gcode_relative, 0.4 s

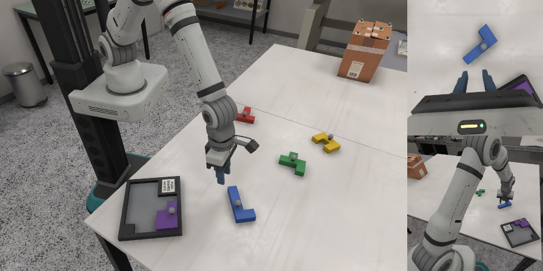R 535 -311 99, 11 -2 -99, -17 -99 0, 34. Base. Camera 610 -805 686, -20 73 -66, 96 27 1

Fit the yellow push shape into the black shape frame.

G91 G1 X72.2 Y73.5 Z-0.4 A-0.4 B-3.9 C7.5 S33.5
